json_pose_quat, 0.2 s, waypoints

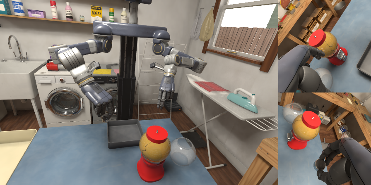R 643 -219 1134, 0 0 -100, 60 80 0, 18, tips 15 30 124, 24 67 125, 6 61 125, -10 43 56, -22 42 51. L 506 92 1106, 0 0 -100, -88 48 0, 96, tips 15 12 123, 23 -106 124, 6 -106 125, -10 -40 67, -21 -39 59. Base. Camera 1120 -219 1468, -87 25 -43, 24 97 9
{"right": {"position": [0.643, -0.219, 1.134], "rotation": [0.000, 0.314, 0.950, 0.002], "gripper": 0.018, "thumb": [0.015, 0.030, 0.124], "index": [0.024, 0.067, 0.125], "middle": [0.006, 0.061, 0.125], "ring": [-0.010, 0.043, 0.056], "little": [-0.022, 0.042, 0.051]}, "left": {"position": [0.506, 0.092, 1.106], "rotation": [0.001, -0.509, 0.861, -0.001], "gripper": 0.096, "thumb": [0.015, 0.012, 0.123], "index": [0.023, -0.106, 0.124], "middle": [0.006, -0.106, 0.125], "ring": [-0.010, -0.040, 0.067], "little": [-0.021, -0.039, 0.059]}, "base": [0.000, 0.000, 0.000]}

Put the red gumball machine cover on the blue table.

{"right": {"position": [0.644, -0.219, 1.134], "gripper": 0.003, "thumb": [0.018, 0.047, 0.118], "index": [0.022, 0.054, 0.122], "middle": [0.006, 0.056, 0.123], "ring": [-0.011, 0.042, 0.056], "little": [-0.021, 0.041, 0.051]}, "left": {"position": [0.553, 0.070, 1.105], "rotation": [0.002, -0.510, 0.860, -0.002], "middle": [0.005, -0.106, 0.125], "ring": [-0.010, -0.040, 0.066]}}
